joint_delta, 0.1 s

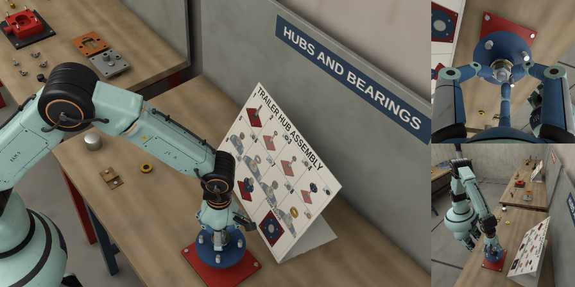R joints 38 33 96 4 47 151, 411 -332 132, 0 -1 -100, -98 20 -1, 33, tips 0 -27 133, 24 9 134, -14 14 132. Torso joints 309. Base. Camera 1 -876 1242, 40 54 -75, 80 -60 -1

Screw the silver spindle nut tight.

R483461521497517484517t500494499i505506499m487503500 B500500500
